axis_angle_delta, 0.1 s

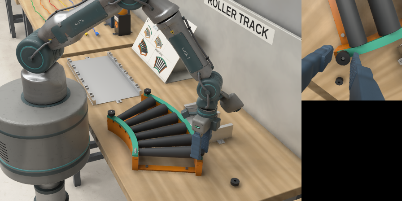R 361 -476 936, 0 0 -100, 96 28 0, 41. Base. Camera -534 -1235 1838, 56 65 -52, 77 -64 3

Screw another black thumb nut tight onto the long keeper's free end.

position: -0.6 0.8 0.1; rotation: 0.01 -0.01 1.00 29.7
base: 0.0 0.0 0.0
